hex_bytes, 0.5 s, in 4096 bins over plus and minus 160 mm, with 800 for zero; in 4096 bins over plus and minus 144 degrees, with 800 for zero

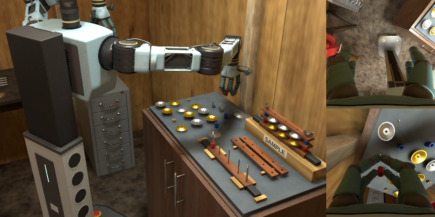R 277 715 1448, 1 100 1, -62 1 -79, 0, tips 19 -7 130, 19 7 130, -19 14 131, -19 -14 131. L -288 499 1616, 0 100 0, 81 0 -59, 112, tips 19 66 131, 19 -66 131, -19 -66 131, -19 66 131. Base. Camera 831, -1 48 88, 100 2 0

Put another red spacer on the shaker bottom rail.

C21D637727FF80386FFFF8008008008008008008008008008008008007FC8097FD800800800000800800800800800800800800800800800800800800800
